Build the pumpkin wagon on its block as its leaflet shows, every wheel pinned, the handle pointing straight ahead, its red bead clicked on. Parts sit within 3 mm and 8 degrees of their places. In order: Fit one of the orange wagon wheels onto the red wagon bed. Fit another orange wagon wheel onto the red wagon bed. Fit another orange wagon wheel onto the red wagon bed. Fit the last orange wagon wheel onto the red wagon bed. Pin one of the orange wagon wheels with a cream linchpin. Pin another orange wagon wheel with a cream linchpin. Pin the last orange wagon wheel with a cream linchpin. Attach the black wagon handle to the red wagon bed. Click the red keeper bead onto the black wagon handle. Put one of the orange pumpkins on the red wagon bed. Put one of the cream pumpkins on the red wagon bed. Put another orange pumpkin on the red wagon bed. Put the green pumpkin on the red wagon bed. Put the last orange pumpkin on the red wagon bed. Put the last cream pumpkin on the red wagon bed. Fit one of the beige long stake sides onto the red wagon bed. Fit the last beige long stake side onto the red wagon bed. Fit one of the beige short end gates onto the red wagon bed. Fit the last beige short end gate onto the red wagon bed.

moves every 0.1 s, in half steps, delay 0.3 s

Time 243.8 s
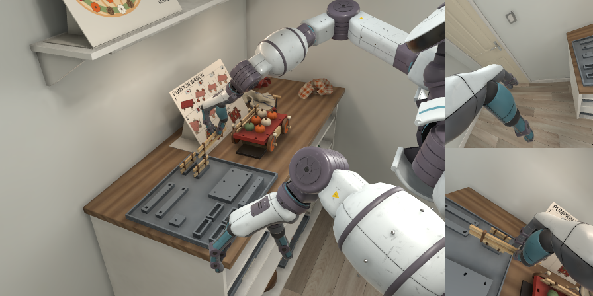C532 R485679574499600500412499548001t522546653i534566655m510567654e605597620 L505657396500600500600500507119t521514652i530370654m506370654e600632309

R592490571e611504539
R592496570e611512534
R590488571e612506526
R591496569e614512522
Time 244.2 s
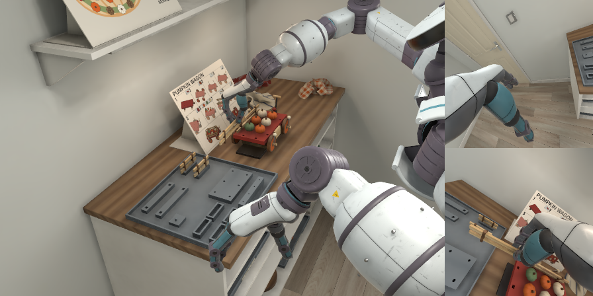C532 R504675588499600500412499548001t522546653i534566655m510567654e627596630 L505656396500600500600500508119t521514652i530370654m506370654e600631309

R591502569e616522519
R588500570e611526512
R586514564e606530507
R575518556
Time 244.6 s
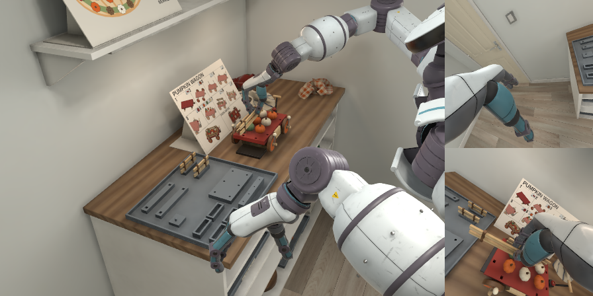C532 R523675602500600500412500548001t522546653i534566655m510567654e651599637 L505657396500600500600500507119t521514652i530370654m506370654e600632310

R553530541
R534546526t503517494m499493497
R514548512
R503538504
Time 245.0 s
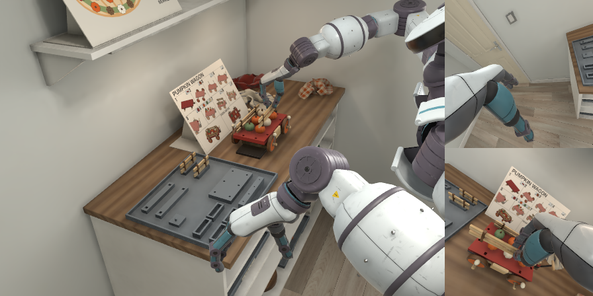C532 R541676616499600500412500548001t522546653i534566655m510567654e674605638 L505657397500600500600500507119t521514652i530370654m506370654e600632309

R499522502
R500508500
hold
hold
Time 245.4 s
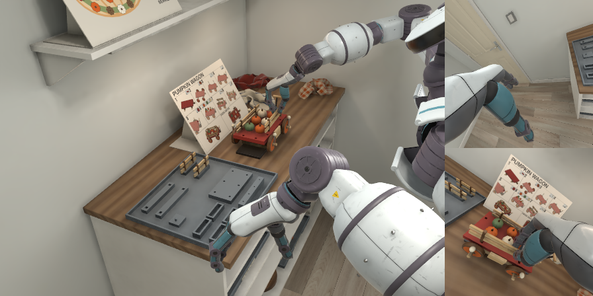C532 R545685619500600499412500548001t522546653i534566655m510568654e678609639 L505657396500600500600500508119t521514652i530370654m506370654e600632309

R502506501503504504500
R502512501504508506500e502504501
R503514499504506506500e502502501
R501510498
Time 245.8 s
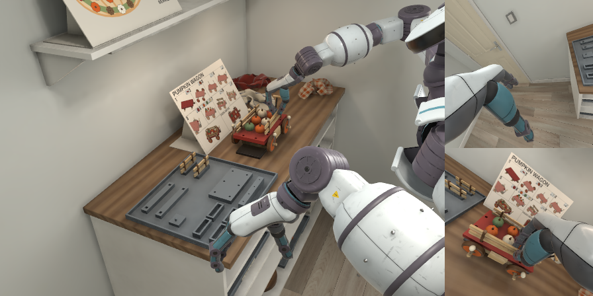C532 R545686619500600500412500548001t522546653i534566655m510568654e678610639 L505657396500600500600500508119t521514652i530370654m506370654e600632309

R500512500
R500512500
hold
R500502500
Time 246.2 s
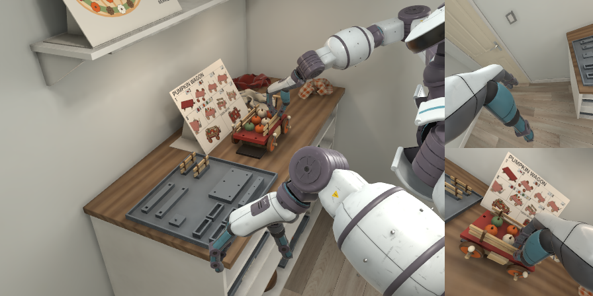C532 R545689619496600502414496551001t522546653i534566655m510568654e679610639 L505657396500600500600500508119t521514652i530370654m506370654e600632309

hold
hold
R500506500t501509497i499495498m499496498
R500512500500502500500t500501500i500499500m500499500
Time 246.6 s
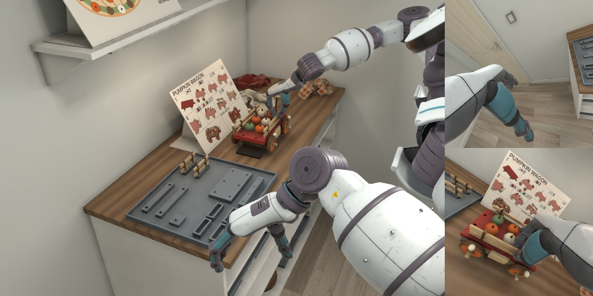C532 R545690619496600502414496551001t522546653i534566655m510568654e678611639 L505657397500600500600500508119t521514652i530370654m506370654e600632309

R500510500t500499500i500501500m500501500
R500504500500500500500
Rt500500499i500501500m500501500
R500500500t500499500i500501500m500501500
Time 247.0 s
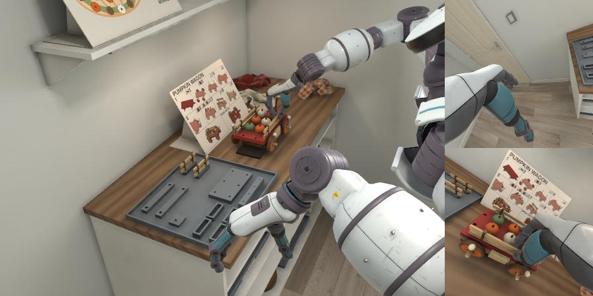C532 R545692619496600502414496551002t522545653i534567655m509568654e678611639 L505657396500600500600500508119t521514652i530370654m506370654e600632309

Rt500495500i500506500m500506500
R500496500t500493500i499509499m500508499
R500482500t500495500m500506500
R498464499t500500501i500502500m500501500
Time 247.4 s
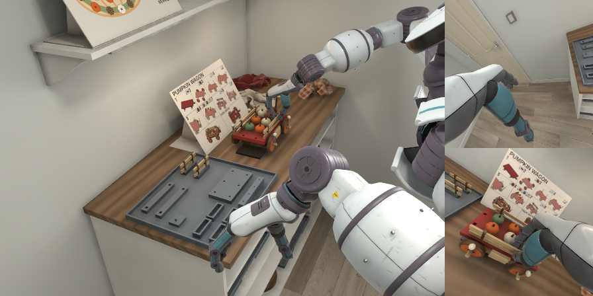C532 R545692619496600502414496551005t522543653i534569655m509570655e678611639 L505657396500600500600500508119t521514652i530370654m506370654e600632309

R487454491t500500501i500502500m500501500
R472456479t500501500m500501500e467476499
R448468462i500501500e435470500
R427482449498498499500e409468498
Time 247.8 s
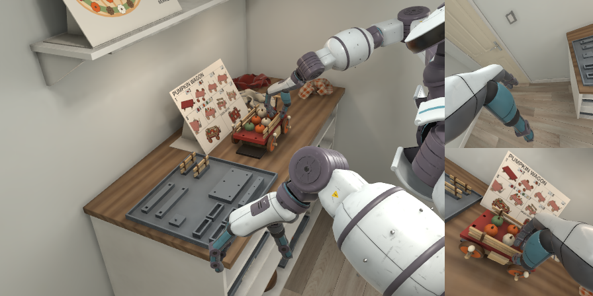C532 R545688619496600502414496551019t521538653i533577654m509577654e679611639 L505657397500600500600500508119t521514652i530370654m506370654e600632309

R412496439499498497500e387474496
R408502435e378478489
R407510432500498500500e380480484
R410516434e382492480
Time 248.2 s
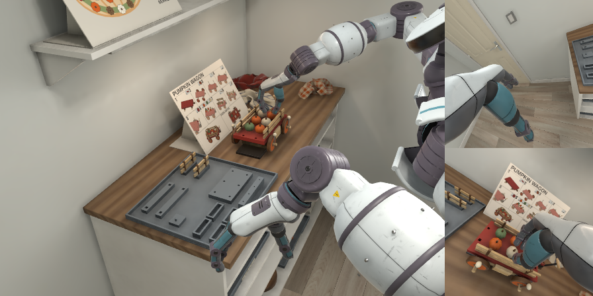C532 R536682612497600501414496551019t521539653i533578654m509577654e667605639 L505657396500600500600500508119t521514652i530370654m506370654e600632309

R410516434500498500500e386496473
R408516433e388500470
R410524434498498499500e387506462
R410524434e393506459
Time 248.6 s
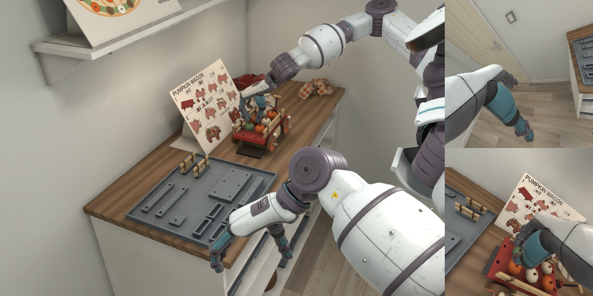C532 R516684599498600501414498550018t521539653i533578654m509577654e642602636 L505657396500600500600500508119t521514652i530370654m506370654e600632309

R409522436e396506454
R412530435500498500500e399514451
R411530437e403524448
R413528438e407522444
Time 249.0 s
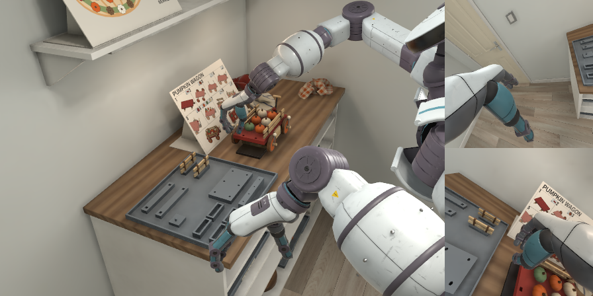C532 R497687585499600500413499549018t521539653i533578654m509577654e618601628 L505656397500600500600500508119t521514652i530370654m506370654e600632309

R421532444e419528447
R431530451e432526452
R453532465500498500500e451526464
R469522477e472516477
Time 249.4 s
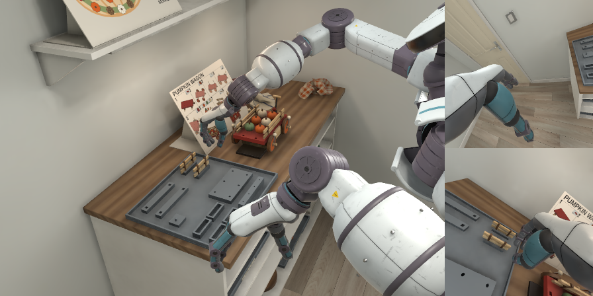C532 R479693571500600500413500549018t521539653i533578654m509577654e597605617 L505657396500600500600500508119t521514652i530370654m506370654e600632309

R487516491e488510489
hold
hold
hold
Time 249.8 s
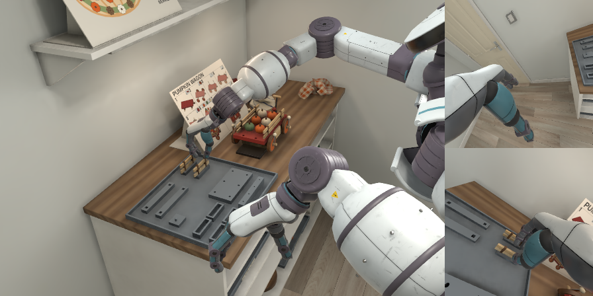C532 R467699563501600500412501548018t521539653i533578654m509577654e586610608 L505657396500600500600500508119t521514652i530370654m506370654e600632309

R498516504
R495532504500502500500t500502500i500499500m500499500
R496540503t500505500i500495500m500496500
R497532501t500505500
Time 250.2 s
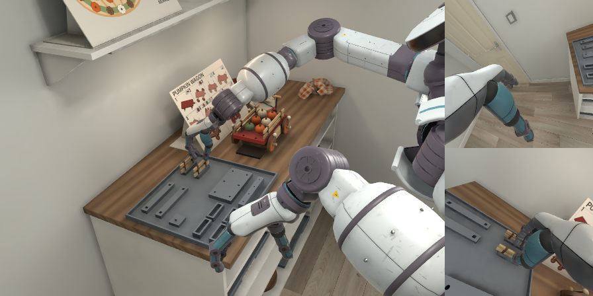C532 R467700563500600500412500548018t521539653i533578654m509577654e585610608 L505657396500600500600500508119t521514652i530370654m506370654e600632309

R500520500t500505500i500495500m500495500
Rt500504500i500495500m500495500
Rt500504500i500495500m500495500
Rt500504500i500495500m500495500
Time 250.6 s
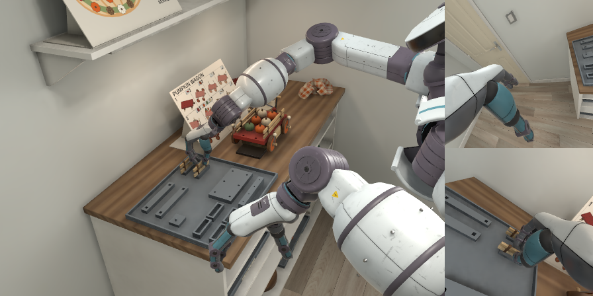C532 R466707563500600500413500548011t522543653i534574655m510574654e584615607 L505657397500600500600500508119t521514652i530370654m506370654e600632309

Rt500503499i500498499m499499499
Rt501510497i499496498m499497498
Rt502516494i498494497m499494497
Rt502517493i498492497m499492496
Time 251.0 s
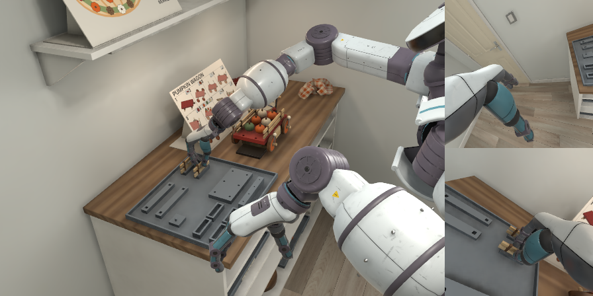C532 R466708563500600500413500548003t522545654i534569655m510569655e584616607 L505657396500600500600500508119t521514652i530370654m506370654e600632309

R500496500t502517494i498491497
R500482500e502484501
R502464501e505474503
R504442502e511464505
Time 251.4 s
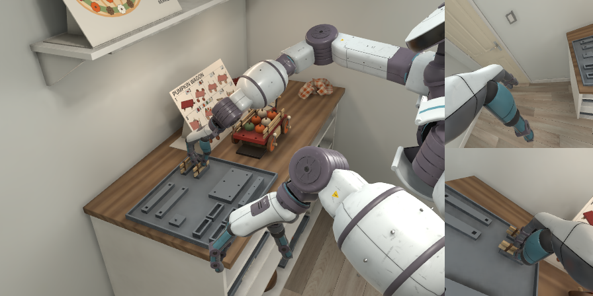C532 R466708563500600500413500548001t522548653i533569654m509569654e584616607 L505657396500600500600500508119t521514652i530370654m506370654e600632309

R505422507500498500500e518454509
R520420522500488500500e538456526
R535422536500478500500e561456543
R548434551500470500500
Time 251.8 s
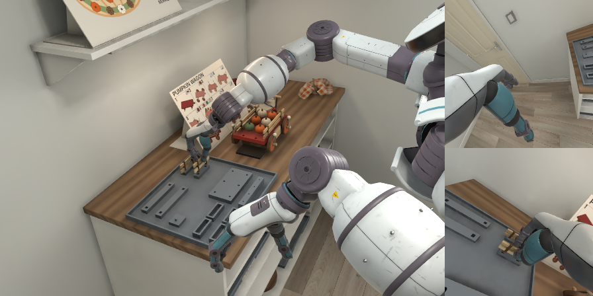C532 R466701564500600500413500549001t521548653i533569655m509569654e585611608 L505657396500600500600500508119t521514652i530370654m506370654e600632309

R551442558500466500500
R556456562498462499500
R558462563498462499500e593490552
R561468565498462499500e593494547
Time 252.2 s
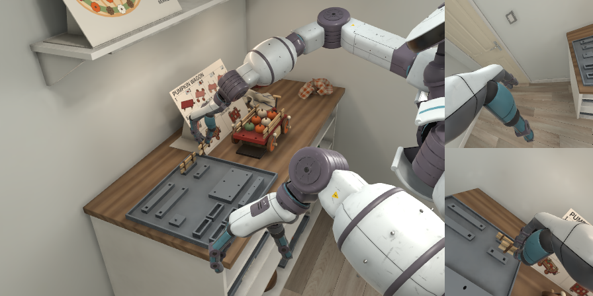C532 R473685570499600501407499536001t521548653i533569655m509569654e596602616 L505657396500600500600500508119t521514652i530370654m506370654e600632309

R561470565498462499500e591498542
R563476566498462499500
R562474568498462499500
R564484569499462497500
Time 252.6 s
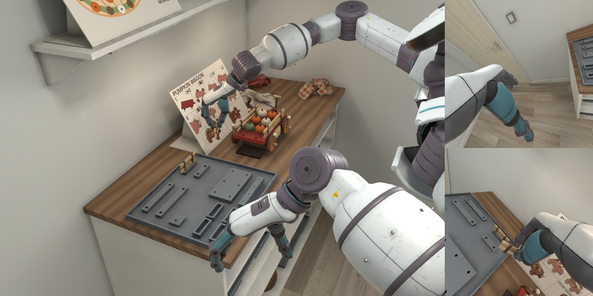C532 R485676583499600501400499510001t521548653i533569655m509569654e615600626 L505657396500600500600500508119t521514652i530370654m506370654e600632309

R563484570498462499500
R564486569498462499500e570528522
R566488569498462499500e561528518
R564488569499460497500t501516494e554530514
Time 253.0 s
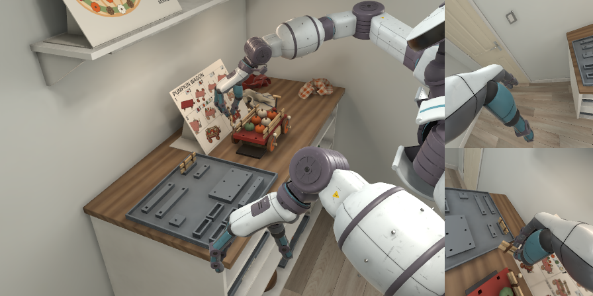C532 R498671596499600501402499483001t521548653i533569655m509569654e633603634 L505657396500600500600500508119t521514652i530370654m506370654e600631309

R563490570499460497500e546526510
R563496570499462497500e537522507
R564498569499462497500e533520506
R564504569499462497500e527522505
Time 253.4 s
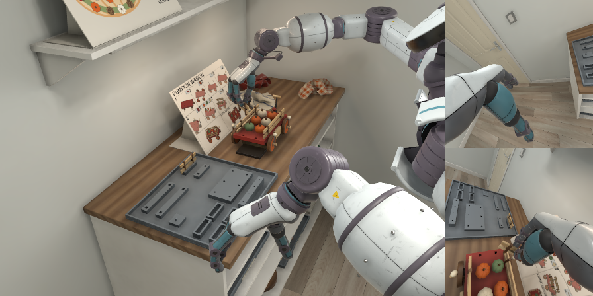C532 R511668610498600500410499456001t521548653i533569655m509569654e646609638 L505657396500600500600500507119t521514652i530370654m506370654e600632309

R566510569499462497500e521520504
R564514569499462497500e514516503
R563520566499462497500e508516502
R559536561499466497500e506518501
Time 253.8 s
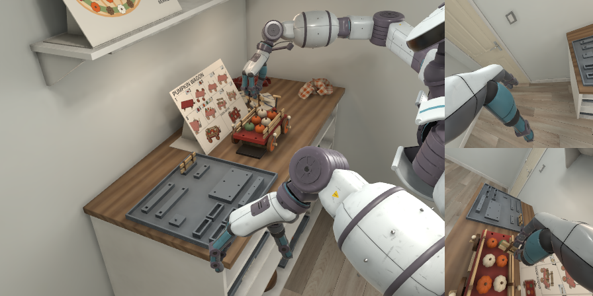C532 R524667625499600500426499433001t521548653i533568655m509569654e654614639 L505657396500600500600500508119t521514652i530370654m506370654e600632309

R551548555499474497500
R536564539500484496500
R522570523
R509560509
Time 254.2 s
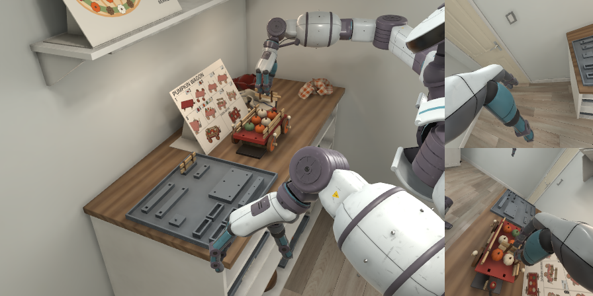C532 R537671638498600499445498416001t521548653i533568655m509569654e657618640 L505657396500600500600500508119t521514652i530370654m506370654e600632309

R504544502
R500522500e503502499
Re500494500
hold
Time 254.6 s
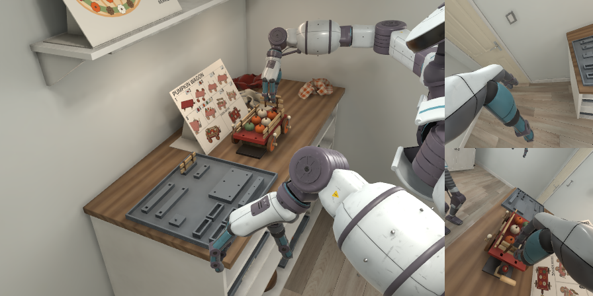C532 R542684644500600499451499413001t521548653i533568655m509569654e658623640 L505657397500600500600500508119t521514652i530370654m506370654e600632309

hold
R501506503494500504500
R502510505490500506500
R502512505
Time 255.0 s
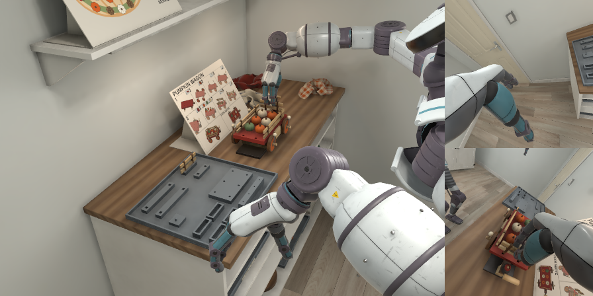C532 R542686644500600499451499413001t521548653i533568655m509569654e657623640 L505657396500600500600500508119t521514652i530370654m506370654e600632309

R501510503497500501500
R499510497
R499510497
R500506500
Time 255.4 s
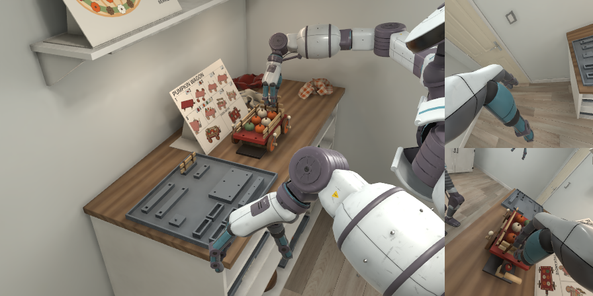C532 R542688645498600495451494413001t521548653i533568655m509569654e658625640 L505657397500600500600500507119t521514652i530370654m506370654e600632309

hold
R500502500
hold
hold
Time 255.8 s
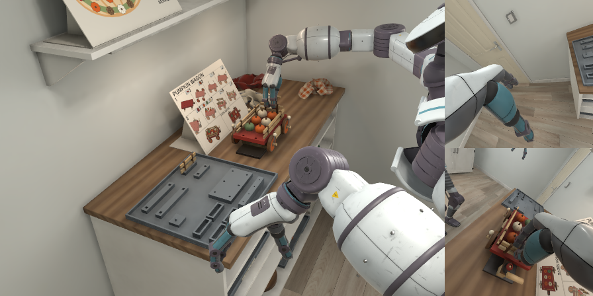C532 R542690644498600494452494413001t521548653i533569655m509569654e658626640 L505657396500600500600500508119t521514652i530370654m506370654e600632309

hold
R500506500t500508498i499495499m500496499
R500512500t499500500i500499500m500499500
Rt500499500i500501500m500501500
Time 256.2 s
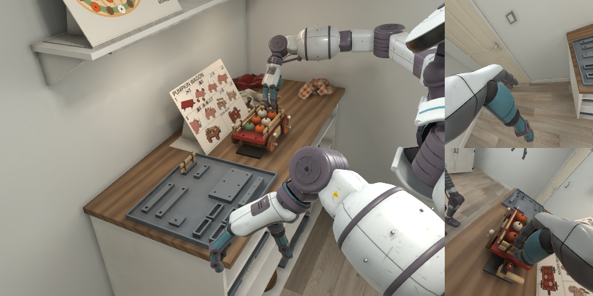C532 R542690644498600494451494413001t521548653i533568655m509569654e658626640 L505657396500600500600500508119t521514652i530370654m506370654e600632309

hold
Rt500500499i500501499m500501499
Ri500501500m500501500
Rt500496500i500506500m500505500
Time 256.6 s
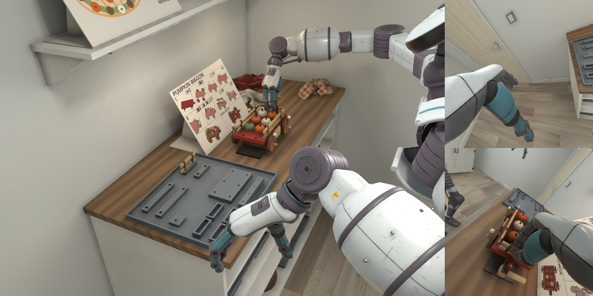C532 R542692644498600494452494413004t521545653i533569655m509570654e657626640 L505657396500600500600500508119t521514652i530370654m506370654e600632309

R500498500t501493500i500507500m500506500
R500482500t501495501i500505500
R498464499t500498500i500501500m500501500
R489454490t500499500i500501500m500501501
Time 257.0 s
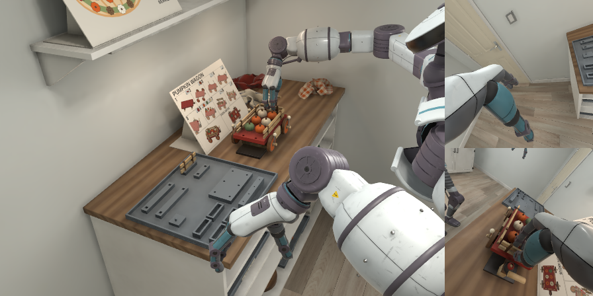C532 R542692644498600494452494413007t521544653i533572655m509572654e657626640 L505657396500600500600500508119t521514652i530370654m506370654e600632309

R475456478500504500500t500499500e489480499
R454464463500514500500e480478499
R440474451501524498500m500501500e486482497
R433486443501532498500e483488498
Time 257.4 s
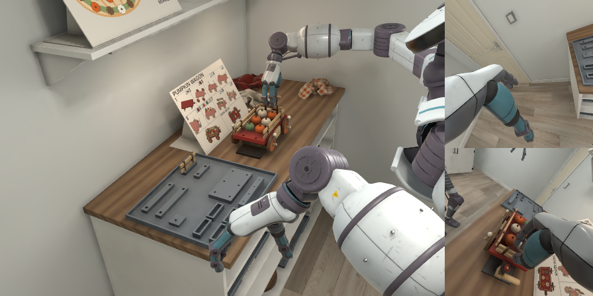C532 R542686644498600494451494413017t521539653i533576655m509577654e657625640 L505657397500600500600500508119t521514652i530370654m506370654e600632309

R432490440502536501500e487488498
R431496442502538501500e486486497
R431498442501538503500e477484497
R432502440501538503500e475484496
